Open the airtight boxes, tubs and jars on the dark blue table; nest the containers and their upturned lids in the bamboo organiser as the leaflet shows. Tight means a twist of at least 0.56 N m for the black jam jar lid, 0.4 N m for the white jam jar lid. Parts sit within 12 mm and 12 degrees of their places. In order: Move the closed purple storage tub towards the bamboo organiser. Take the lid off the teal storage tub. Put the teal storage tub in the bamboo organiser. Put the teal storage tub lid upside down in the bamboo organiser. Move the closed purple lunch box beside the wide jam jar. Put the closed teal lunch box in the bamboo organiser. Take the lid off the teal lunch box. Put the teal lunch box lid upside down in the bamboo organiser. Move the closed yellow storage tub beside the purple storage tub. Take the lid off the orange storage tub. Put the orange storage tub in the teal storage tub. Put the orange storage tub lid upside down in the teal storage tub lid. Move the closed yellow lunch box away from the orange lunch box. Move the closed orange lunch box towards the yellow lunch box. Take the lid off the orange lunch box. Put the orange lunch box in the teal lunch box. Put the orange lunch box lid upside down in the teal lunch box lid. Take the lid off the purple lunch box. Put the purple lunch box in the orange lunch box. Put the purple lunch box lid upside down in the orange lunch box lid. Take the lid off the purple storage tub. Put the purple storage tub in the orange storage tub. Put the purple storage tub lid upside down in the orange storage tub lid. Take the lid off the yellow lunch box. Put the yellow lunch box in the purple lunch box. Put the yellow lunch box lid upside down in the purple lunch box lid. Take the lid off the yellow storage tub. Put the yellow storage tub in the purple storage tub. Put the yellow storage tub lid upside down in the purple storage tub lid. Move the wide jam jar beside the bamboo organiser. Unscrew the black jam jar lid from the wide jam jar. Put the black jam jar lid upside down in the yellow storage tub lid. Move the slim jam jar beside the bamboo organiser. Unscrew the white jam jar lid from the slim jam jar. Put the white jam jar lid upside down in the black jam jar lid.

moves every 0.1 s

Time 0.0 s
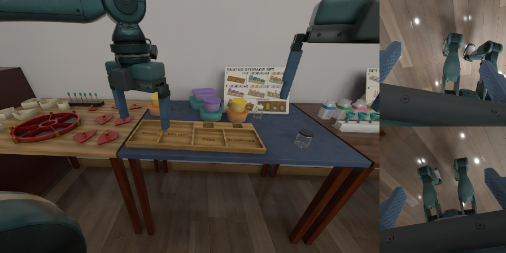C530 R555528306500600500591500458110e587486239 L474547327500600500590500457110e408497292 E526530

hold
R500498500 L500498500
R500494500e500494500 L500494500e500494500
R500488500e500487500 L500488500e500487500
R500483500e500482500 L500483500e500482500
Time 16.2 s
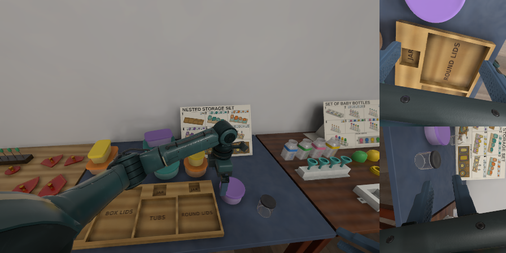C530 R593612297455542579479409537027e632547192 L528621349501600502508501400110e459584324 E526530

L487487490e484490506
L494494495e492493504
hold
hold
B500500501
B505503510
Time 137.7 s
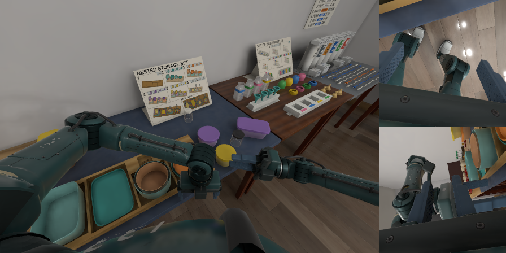C543 R534611321401498516498600500027e619570258 L507636304499600501600501502102e433573317 E515543

L454481516500495500500
L447483518500495500500e445478487
L444488518500494500500e442478480
L443491519500494501500e446481474
L442493519500494501500e449480469
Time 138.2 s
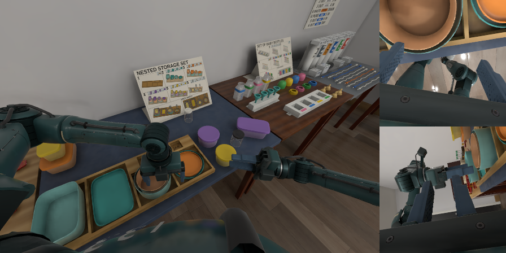C543 R534611321401498516498600500027e619570258 L478627313499600502599500513102e403562307 E515543

L442494519500494500500
L442493519500494500500
L442493519500494501500
L442494520500494501500
L442494520500494500500
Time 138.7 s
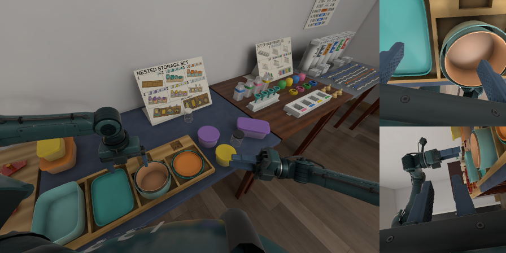C543 R534611321401498516498600500027e619570258 L446624324499600501597500524102e382552287 E515543

L442493519500494500500
L442494518500494500500
L443494519500494500500
L442494519500494501500
L442493519500494501500
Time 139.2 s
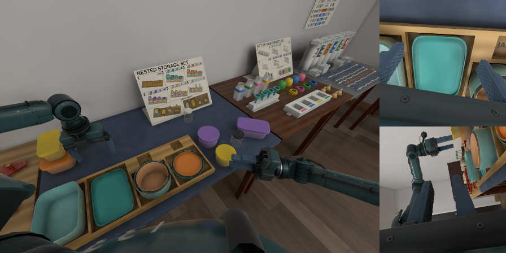C543 R534611321401498516498600500027e619570258 L414620334500600501594499535102e374546272 E515543

L442493519500494500500
L442494519500494500500
L442494519500494501500
L442494519500494501500
L443494520500494500500
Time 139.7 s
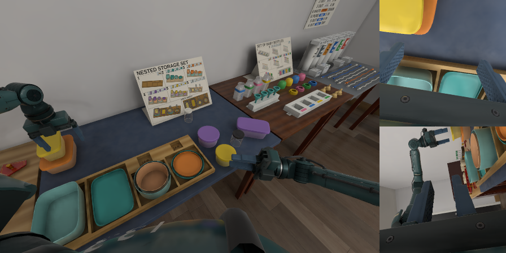C543 R534611321401498516498600500027e619570258 L381617345501600500589499546102e374545271 E515543

L446495518500494501500
L451497517501494501500
L461501514501496501500e509505521
L472504510500497501500e509504520
L485506506e506502514
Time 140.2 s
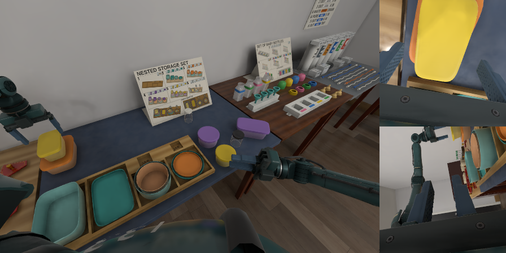C543 R534611321401498516498600501027e619570258 L357616353502600500584499554102e378549281 E515543

L495506503
hold
hold
hold
L502505499
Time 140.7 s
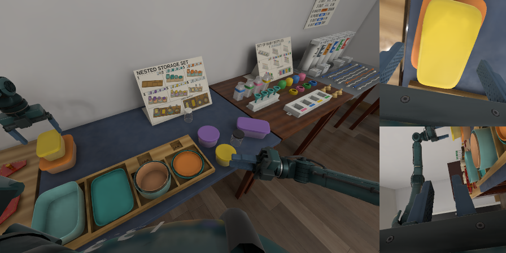C543 R534610321401498516498600500027e619570257 L356617353501600500584499554102e379548283 E515543

L504511498
L504516498
L504518499
L503515500
L501509500500500500464
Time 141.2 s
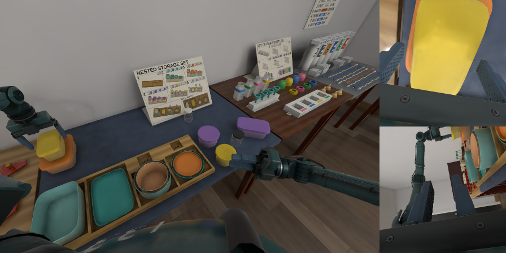C543 R534610321401498516498600500027e619570257 L358625353501600500584499554102e379550283 E515543

L500504500
hold
hold
hold
hold
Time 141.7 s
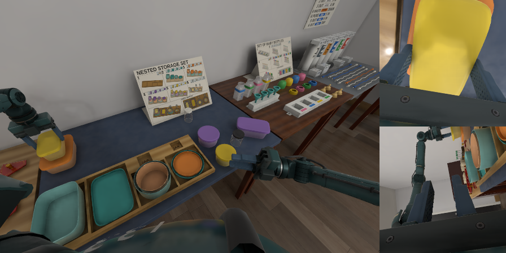C543 R534610321401498516498600500027e619570257 L358626353501600500584499554077e380551283 E515543

hold
hold
L502495500500499500500
L505491502
L516489506500497500500
L528488510500494500500
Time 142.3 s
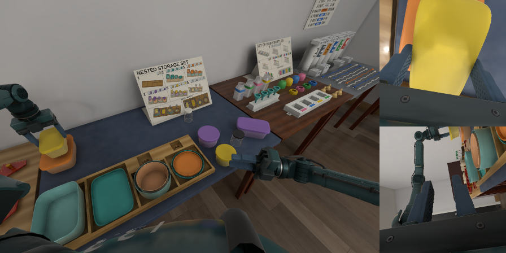C543 R534610321401498516498600500027e619570258 L363622354500600500582499557077e379550283 E515543

L542492514500492500500
L552497517500490500500
L557500520500489500500
L559502520500488500500
L560504520500488500500
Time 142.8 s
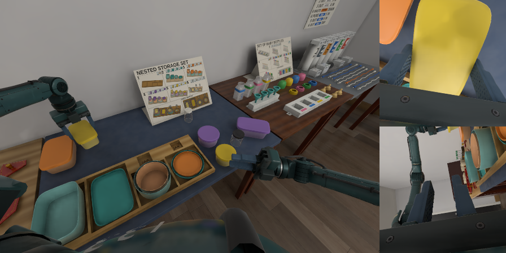C543 R534610321401498516498600500027e619570257 L392621364500600500569500573077e383551289 E515543

L559506520500488499500
L559506520500488499500e523505526
L559506520501488500500e526505527
L559505520501489500500e530507528
L559505520500489500500e534506527
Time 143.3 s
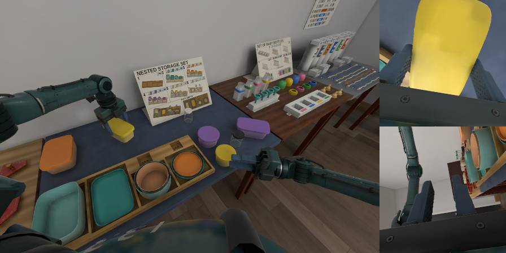C543 R534611321401498516498600501027e619570258 L425625375500600500551500586077e397555304 E515543

L560505520500488500500
L559505520500488500500
L557506519501489500500
L554507518501490500500
L544509514501491500500
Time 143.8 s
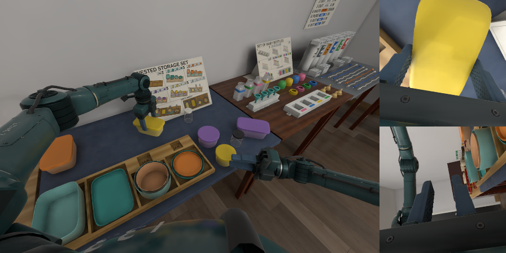C543 R534611321401498516498600500027e619570258 L457628386499600500531500595077e422559318 E515543

L531510510501494500500
L517508506500497500500
L507506503
hold
L500501500
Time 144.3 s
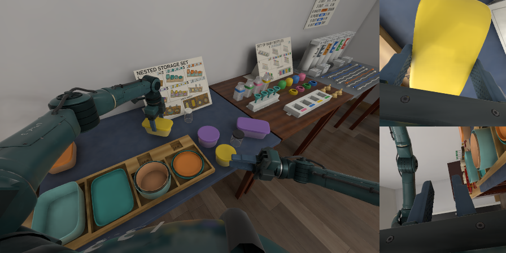C543 R534611321401498516498600500027e619570258 L463631388499600500527500596077e433562320 E515543

hold
hold
L501506499500499500500
L502512499
L503517499501499499500
L502519499
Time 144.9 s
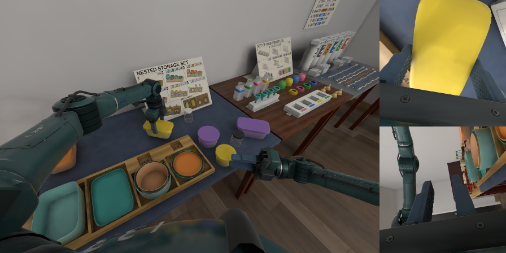C543 R534611321401498516498600500027e619570258 L464636388500600501526499597077e434564320 E515543

L501515499
L500509500500500500516
hold
hold
hold
